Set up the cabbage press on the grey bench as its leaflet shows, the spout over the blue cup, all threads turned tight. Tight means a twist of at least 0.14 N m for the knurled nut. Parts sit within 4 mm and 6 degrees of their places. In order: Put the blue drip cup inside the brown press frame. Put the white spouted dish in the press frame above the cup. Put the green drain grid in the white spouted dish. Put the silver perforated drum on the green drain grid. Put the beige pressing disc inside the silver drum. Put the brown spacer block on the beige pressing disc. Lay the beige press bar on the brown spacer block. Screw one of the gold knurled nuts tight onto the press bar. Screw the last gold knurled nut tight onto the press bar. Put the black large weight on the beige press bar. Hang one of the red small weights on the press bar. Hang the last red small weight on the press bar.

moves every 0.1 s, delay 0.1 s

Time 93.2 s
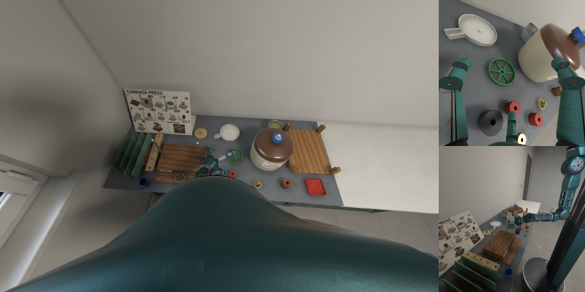C560 R503691342566551555570487429148t500416653i573542653m427542653e499646237

hold
R500493500t500506500i495497500m505497500
R500481500t500512500i490494500m510494500
R498466500500500501500t500511500i490494500m510494500
R496453501499499502500t500509500i491495500m509495500
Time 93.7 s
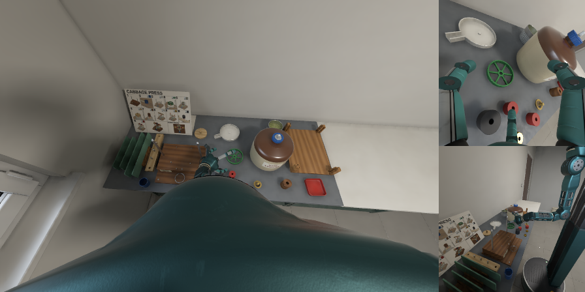C560 R503684342566551555570487429130t500427653i563537653m437537653e499646236

R488447502498497505500t500506500i491495500m509495500
R480447504497495508500t500505500i491495500m509495500
R471454505495494511500t500505500i491495500m509495500
R464463507493492514500t500507500i491495500m509495500
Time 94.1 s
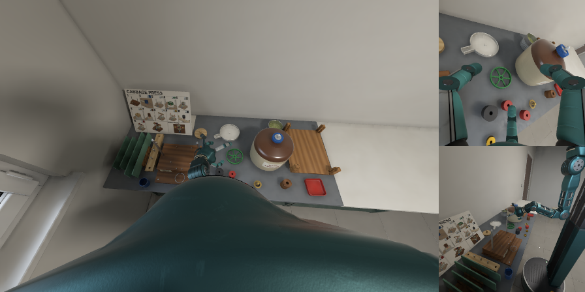C560 R495663344556560557575492435109t500434653i553531653m447531653e498647240

R459474507493491516500t500508500i490494500m510494500
R459482508492491517500t500508500i490494500m510494500
R459488507492491516500t500508500i490494500m510494500
R458491506492491516500t500508500i496498500m504498500
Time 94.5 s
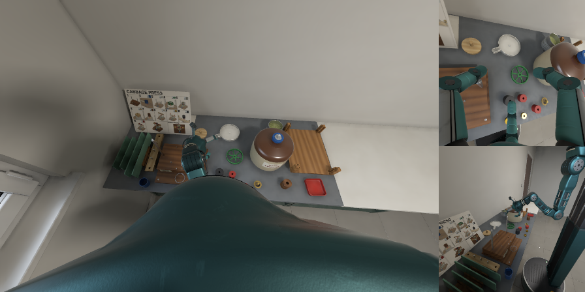C560 R478655346533576555584503445084t500444653i541524653m459524653e493647253

R455495503491491516500t500508500i496498500m504498500
R451499500491490516500t500509500
R448504495491490515500t500503500i493496499m507496499
R446508490491490513500t500511498i483490496m517490496
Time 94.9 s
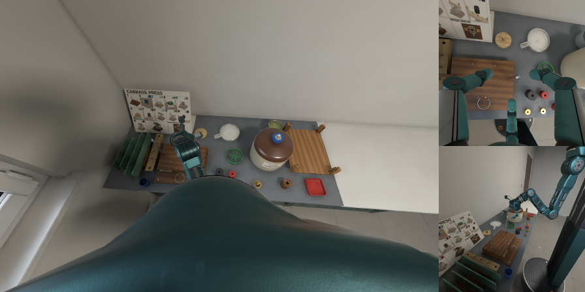C560 R457655346508587548588516456071t500454653i537521653m463521653e489646261

R446511486492491511500t500503499i498499499m502499499
R447514483493492510500t500501500i506503501m494503501
R449516481493493508500
R450518479494493507500
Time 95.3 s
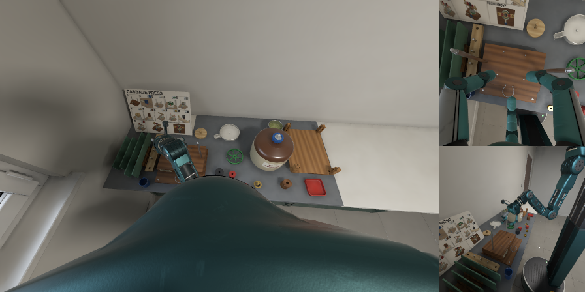C560 R434660339491592538590524464067t500457652i536521652m464521652e486646263

R452519477495493506500
R453521476495493505500
R453521476495494505500
R452522476495494505500
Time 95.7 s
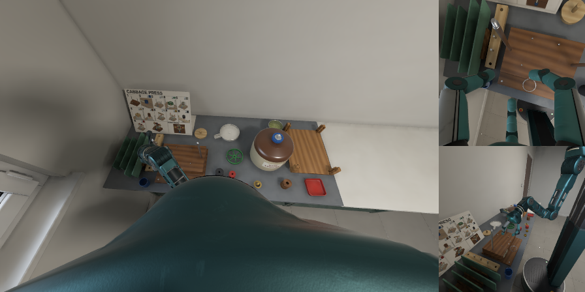C560 R414669329481594530591528471070t500456653i537522653m463522653e482645262

R453523476495494505500
R454525476495494504500
R457530477495494504500
R460535479496495504500
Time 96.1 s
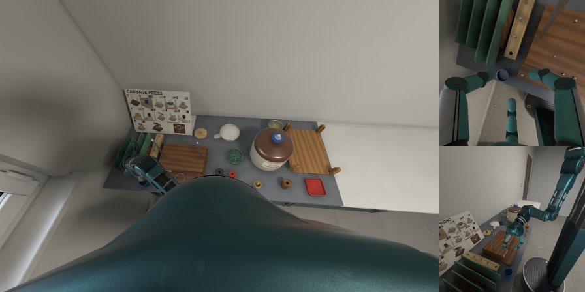C560 R395679319474594521592531476070t500456653i537522653m463522653e477644263

R468541484497496503500
R477545489498497503500
R488541494499498502500
R496531498
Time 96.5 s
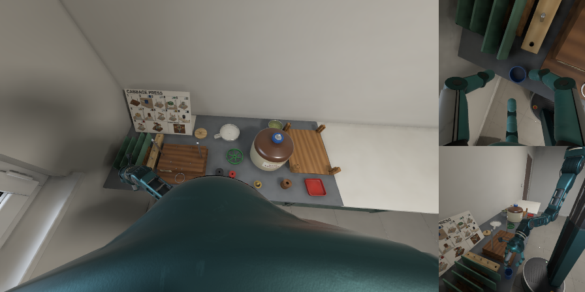C560 R384697314471594516592532479070t500456653i537522653m463522653e472643264

R500518500
R501509500
R501503500
hold
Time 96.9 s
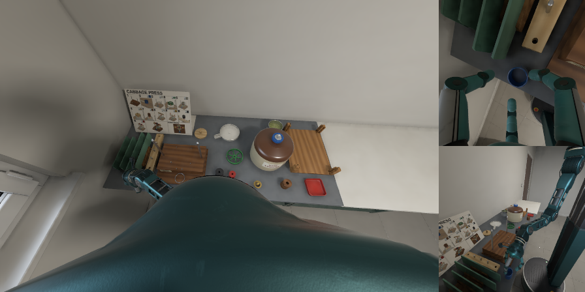C560 R384702314470594517592533479070t500456653i537522653m463522653e472643264

R500501500
hold
hold
R500501501
R501510502
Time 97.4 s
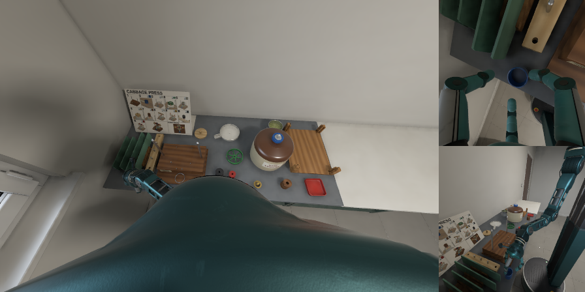C560 R384702314470594517592533479070t500456653i537522653m463522653e472643264

R501520503
R501527503
R500528503
R500524501
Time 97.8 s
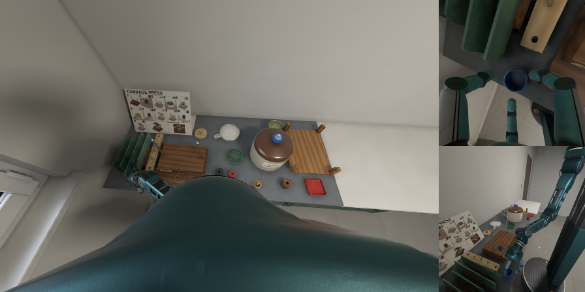C560 R384710315470594517592533479070t500456653i537522653m463522653e469642266

R500517500
R501509500
R501504500
hold
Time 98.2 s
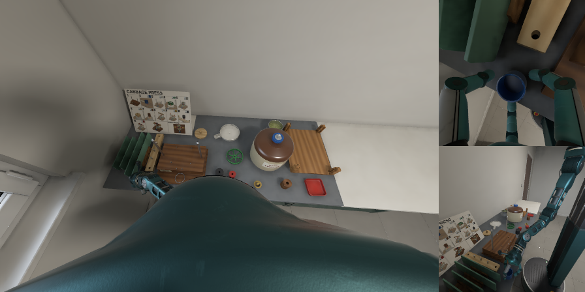C560 R384717315470594517592533479070t500456653i537522653m463522653e468641268

hold
Rt500503500i497498500m503498500
Rt500505500i495497500m505497500
Rt500505500
Rt500505500i495497500m505497500
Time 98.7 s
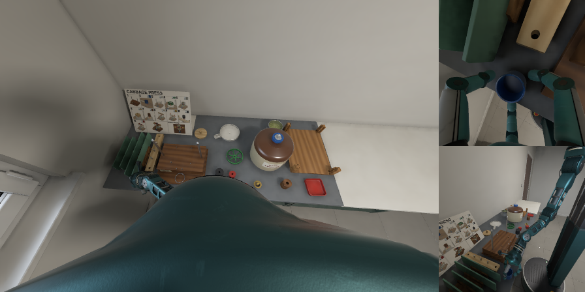C560 R384717315470594517592533479065t500459653i535520653m465520653e467641268

Rt500505500i495497500m505497500
Rt500505500i495497500m505497500
Rt500505500i495497500m505497500
Rt500501500i495497500m501500500
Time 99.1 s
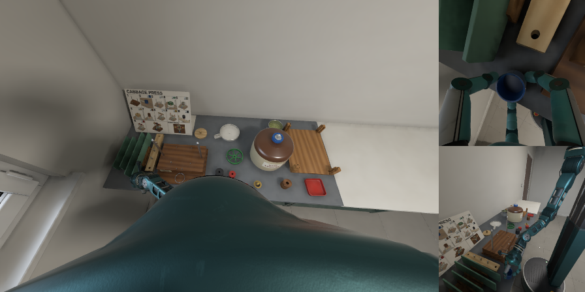C560 R384717315470594517592533479051t500466653i529517653m470517653e467641268

Rt500502499i497498499m503498499
Rt500506498i493496497m508495497
R500499500t500507498i493496497m509495497
R500491500
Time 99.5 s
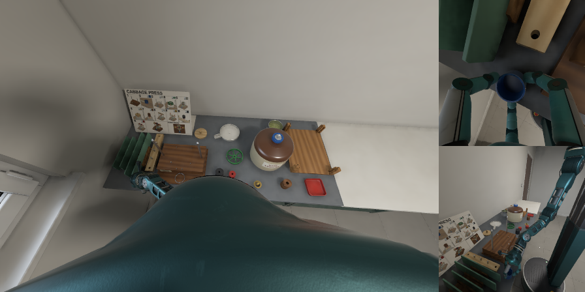C560 R384717315470594517592533479049t500466652i528516653m471517653e467641268

R500484500
R500481500
R501484500
R500489500
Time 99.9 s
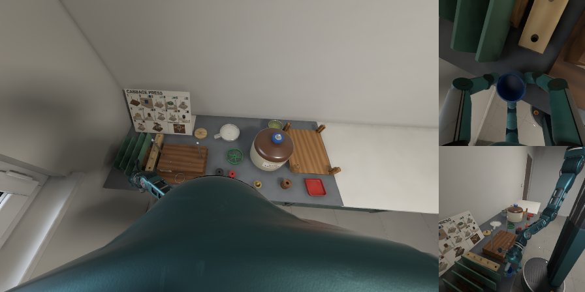C560 R384710315470594517592533479049t500467652i528516653m471517653e470642266

R500495500
R500499500499500500500
R500500500
hold
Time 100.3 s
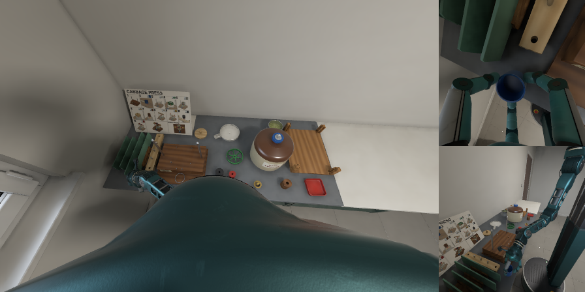C560 R385709315470594516592533479049t500467652i528516653m471517653e470642266

hold
R511497500500502500500
R523494500500504500500
R537493500500506500500
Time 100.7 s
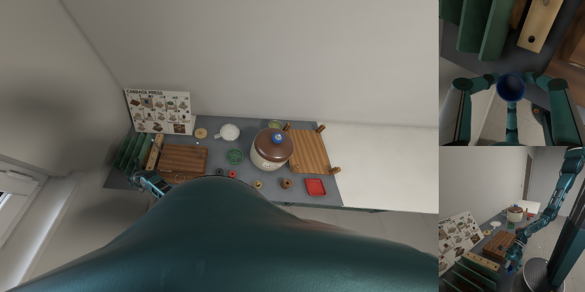C560 R389708315470594517592533477049t500467652i528516653m471517653e475644264

R545491502500507500500
R551494503500509499500
R553498505500512499500
R554504508500514499500
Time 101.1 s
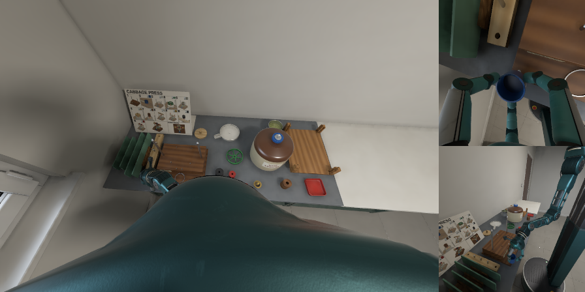C560 R406705316472594520589533467049t500467652i528516653m471517653e485646257

R552508510500515499500
R549511510500515499500
R544511510500514499500
R534509508500511499500
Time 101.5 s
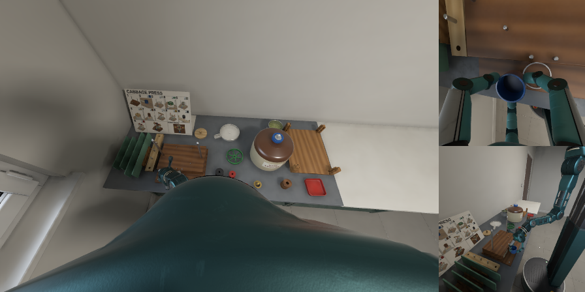C560 R429709320478594525579532447049t500467652i528516653m471517653e497647246

R523506506501507500500
R512504503501504500500
R505503501
hold
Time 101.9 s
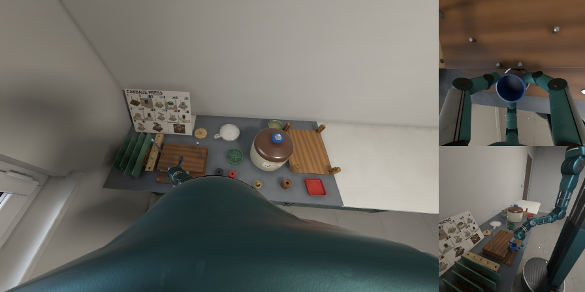C560 R436711322480594527575532442049t500467652i528516653m471517653e498647244

R501500500500500499500
hold
hold
hold
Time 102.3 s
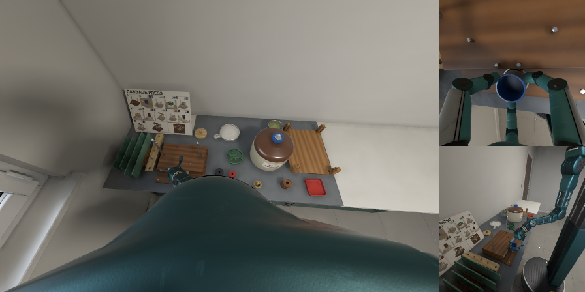C560 R436711322481594527575532442049t500467652i528516653m471517653e498647244

R500501500
R500502501499500501500
R501504501498500501500
R501505500
R501506499
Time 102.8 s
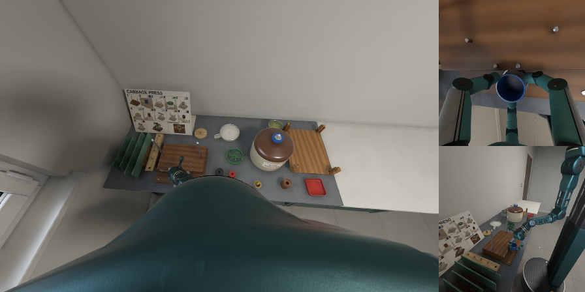C560 R436713322480595525575531441049t500467652i528516653m471517653e498647245

R500506500
R500504500
R500503500
hold
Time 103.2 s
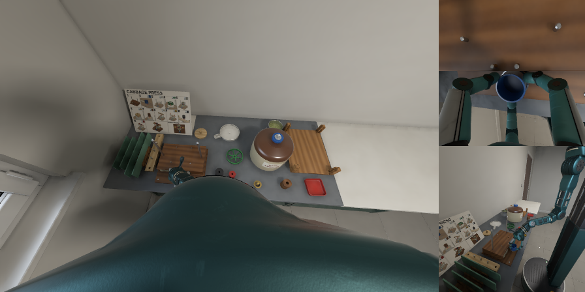C560 R436714322480595525575532442049t500467652i528516652m472516652e497647245

hold
R500500500
hold
hold
hold
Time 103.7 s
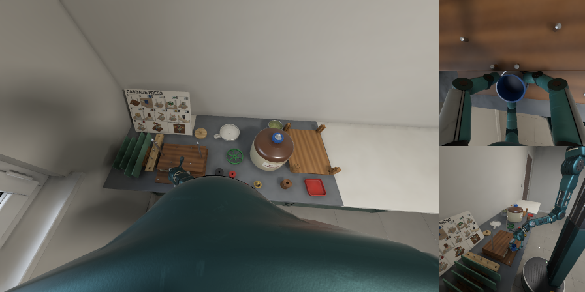C560 R436714322480595525575531442049t500467652i528516652m471516652e497647245

R500501500t500505499i493497498m506496498
Rt500502499i497499499m503498499
Rt500499500i501500500m499500500
Rt500499500m499501500
Rt500498500i501501500m498501500
Rt500498500i502501500m497502500
Rt500496500i504502500m495503501
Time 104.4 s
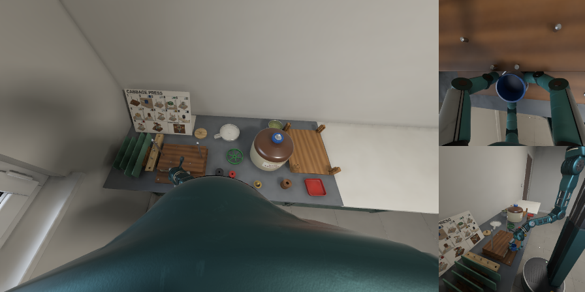C560 R436714322480595525575531442052t500465652i529517653m471517652e497647245

Rt500497500
Rt500499500i502501500m494503501
Rm494504501
Ri501501500
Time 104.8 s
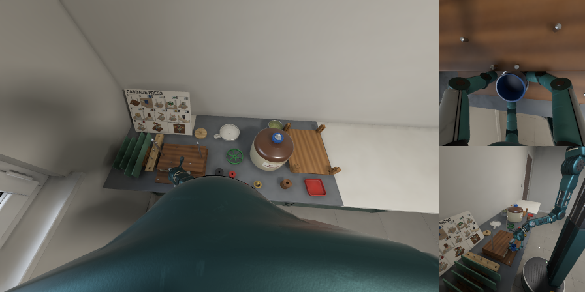C560 R436714322480595525575531442059t500461652i533519653m467519652e497647245

Rm499500500
Rm501499500
Rm502499500
hold
R500499500
R500492500
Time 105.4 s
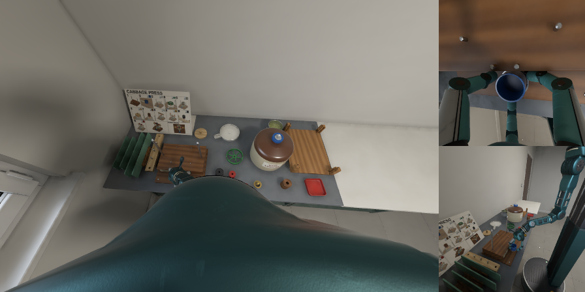C560 R436714322480595525575531442061t500462652i534519653m466520653e497647245

R501484500t500498500i501501500m499501500
R503475501500501500500t500493500i506503500m494503500
R506468502500503500500t500487500i511506500m489506500
R512462506501505500500t500484500i514508500m486508500
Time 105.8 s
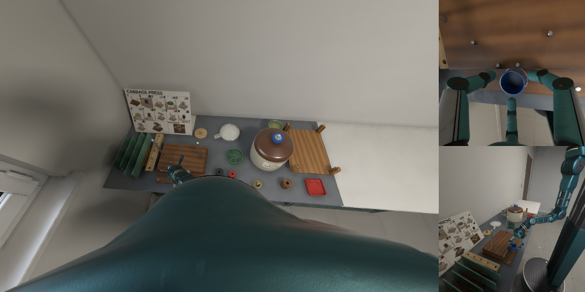C560 R437705322480595526574532440073t500455653i539522653m461522653e499647243

R519458509501508500500t500483500i516509500m485509500
R524456511500509500500t500483500i516509500m484509500
R526456512500509500500t500484500i516509500m484509500
R527457513500509499500t500482499i516509499m484509499
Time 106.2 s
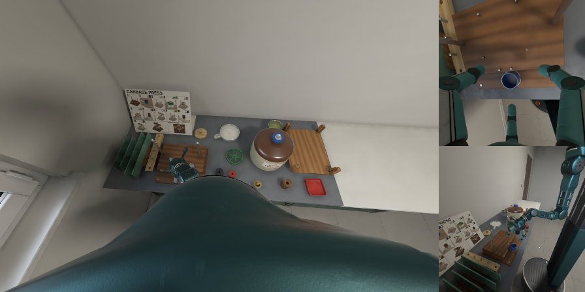C560 R446687326483594528566532433117t500433653i558533653m442533653e499647241

R527457514500510499500t500485500i515509499m485509499
R527457515500510499500
R527457515499509500500t500495501
R527458515499509500500t500495499
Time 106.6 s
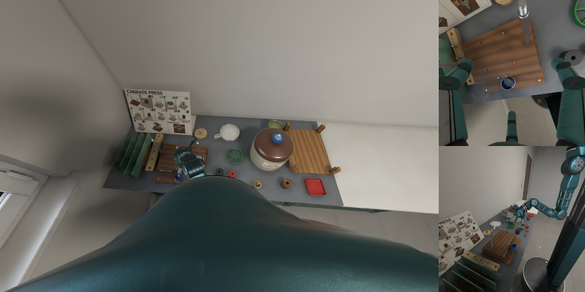C560 R458669332487594530557532424148t500417653i573542652m427542652e496647245

R527458515499509499500t500498499
R526460514500509499500
R524462513500508499500t500501500
R519470510499507500500
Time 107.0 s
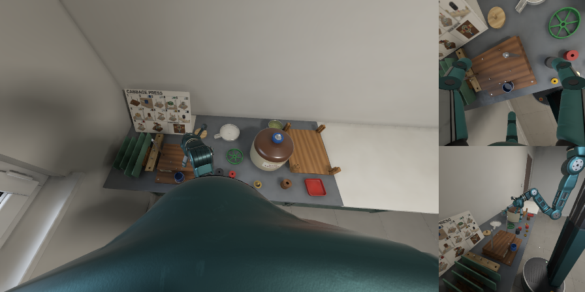C560 R469652338491595531547532418148t500415652i573542652m427542652e493647257

R514478508499505500500
R507488504
R503495502500501499500
R500500500
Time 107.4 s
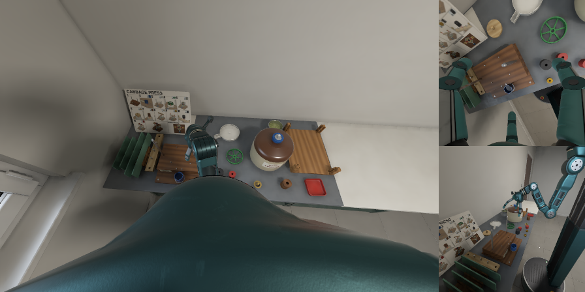C560 R472646340492595531543531415148t500416652i573542652m427542652e492646263

hold
hold
hold
B500500499
B500500493
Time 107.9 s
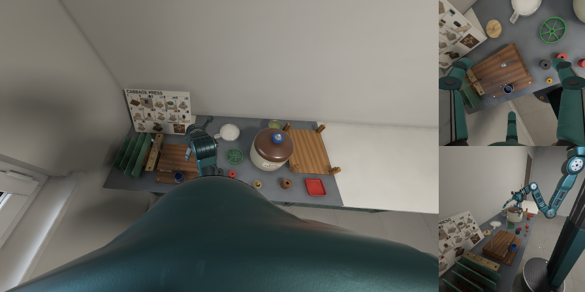C560 R472646340493595531543531415148t500416652i573542652m427542652e492646263

B500500483
B500500471
R501500500 B500500460
B500500451
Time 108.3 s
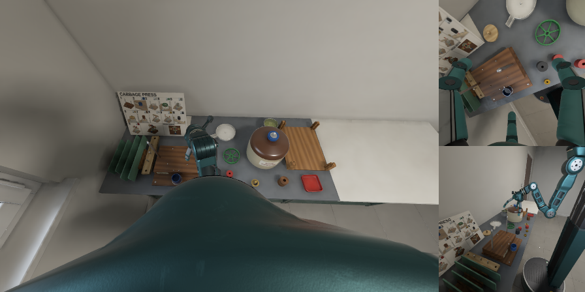C560 R473647340493595531543531415148t500416652i573542652m427542652e492646263

B500500443
R501500500 B500500436
B500500429
R501500500 B500500424
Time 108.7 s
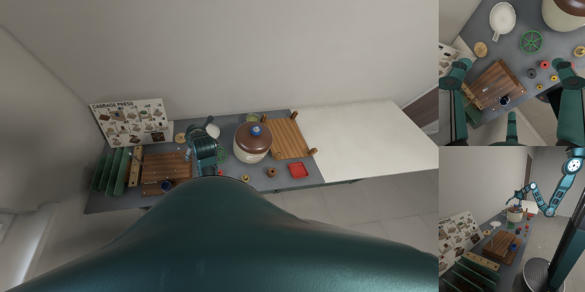C560 R473647340493595531543531415148t500416652i573542652m427542652e492646263

B500500420
B500500416
B500500415
B500500415
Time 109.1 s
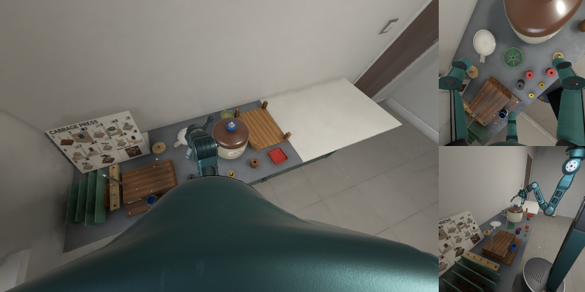C560 R473647340493595531543531415148t500416652i573542652m427542652e492646263

B500500417
B500500419
B500500423
B500500429
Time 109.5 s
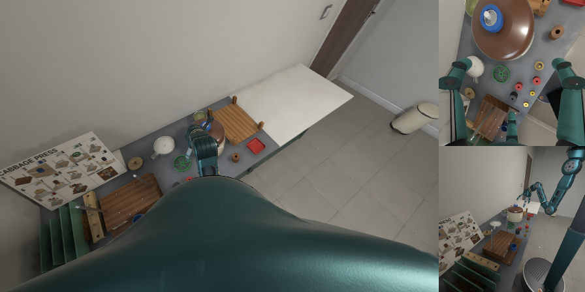C560 R473647340493595531543531415148t500416652i573542652m427542652e491646263

B500500436
B500500443
B500500452
B500500462
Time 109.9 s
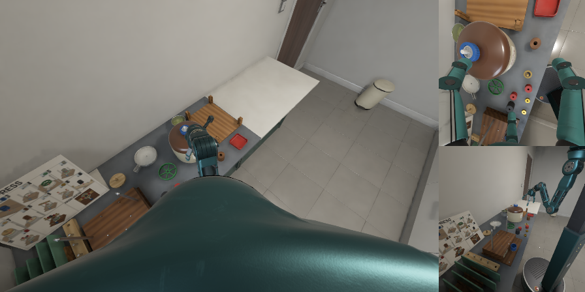C560 R473647340493595531543531415148t500416652i573542652m427542652e492646263

R499500500 B500500472
B500500481
B501500492
R499500500 B509500499
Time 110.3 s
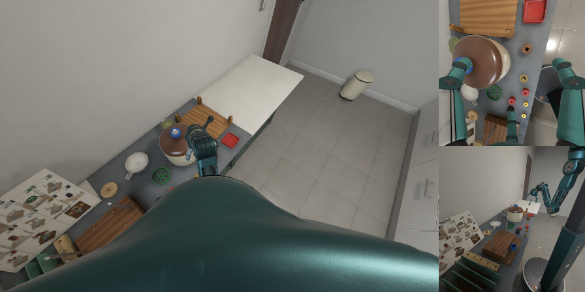C560 R473647340493595531543531415148t500416652i573542652m427542652e492646263

B524500501
R499501502 B541500501
B551500501
R499503508 B553500501
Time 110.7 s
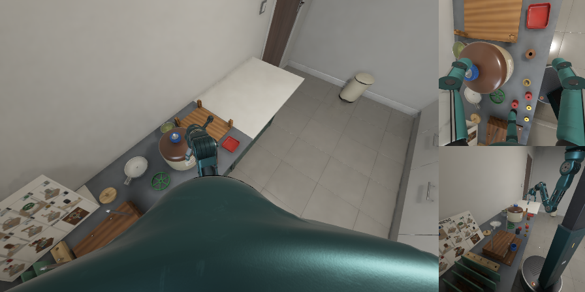C560 R473646340493595531543531415148t500416652i573542652m427542652e492646265

B547500500
B534500500
B516500500
B503500505
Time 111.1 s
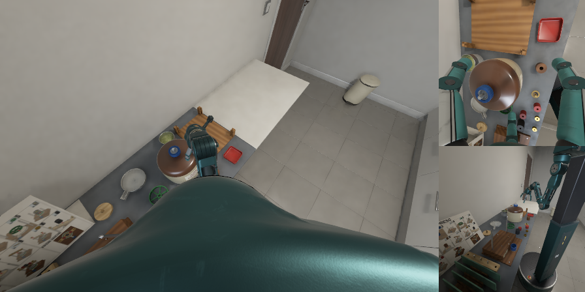C560 R473647339493595530543530415148t500416652i573542652m427542652e492646261

B498500515
B499500529
R499501502 B500500541
R498502504 B501500552
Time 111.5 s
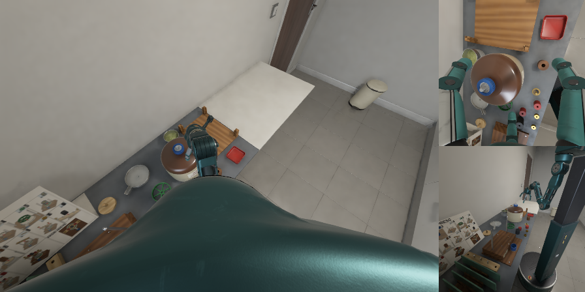C560 R472646340493595531543531415148t500416652i573542652m427542652e492646264

B500500561
B500500570
B500500575
B500500580
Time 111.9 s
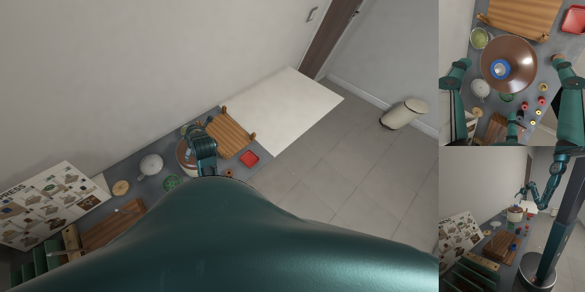C560 R472646340493595531543531415148t500416652i573542652m427542652e492646263

B500500582
B500500582
R499500501 B500500581
R499500500 B500500576
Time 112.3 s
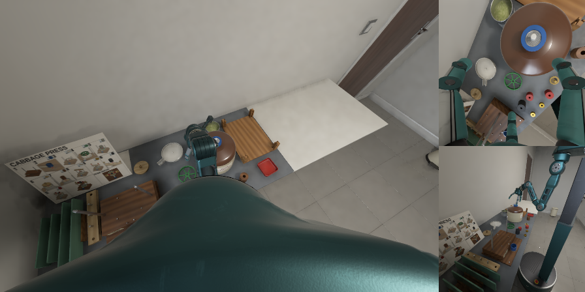C560 R472647339493595531543531415148t500416652i573542652m427542652e492646263

B500500571
B500500563
R501500500 B500500554
B500500543
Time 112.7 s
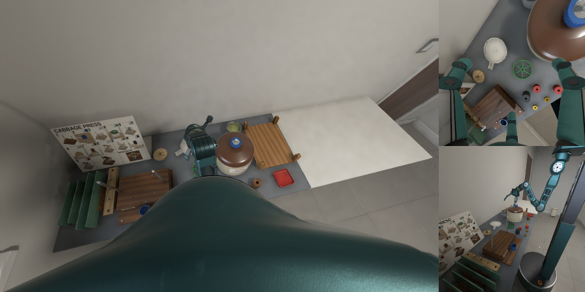C560 R472646340493595531543531415148t500416652i573542652m427542652e492646264

B500500532
R501500500 B500500519
hold
R502500500
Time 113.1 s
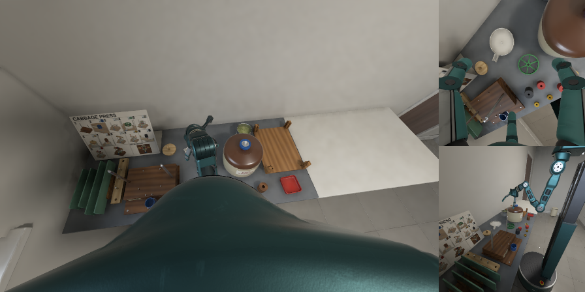C560 R472647340493595531543531415148t500416652i573542652m427542652e492646263

hold
hold
hold
R499500500
hold
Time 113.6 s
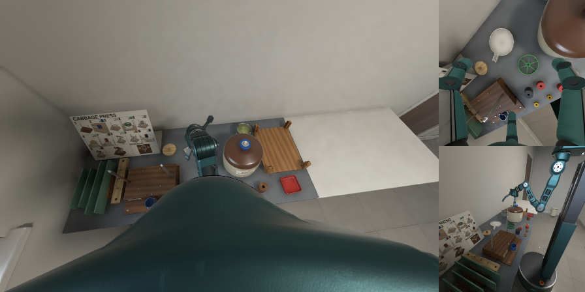C560 R473647340493595531543531415148t500416652i573542652m427542652e492646263

hold
hold
R498505508500498500500
R496510518500495499500
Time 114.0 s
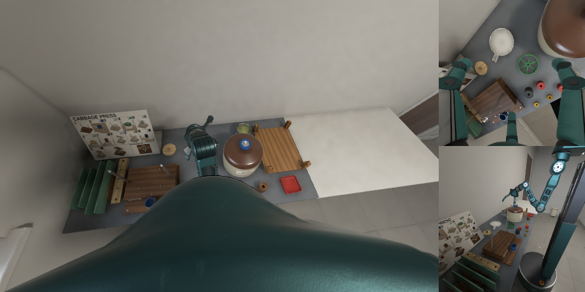C560 R472647341492595531544531416148t500416652i573542652m427542652e492646264

R494516529500492498500
R493519536499489498500
R492523540499489498500
R491525542498490498500
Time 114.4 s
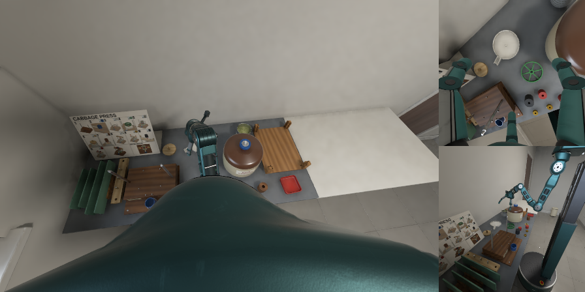C560 R469655354491596528556528422148t500416652i573542652m427542652e492644272

R490527541496493497500
R490528541494496497500
R490530540492500497500
R490532538490503496500
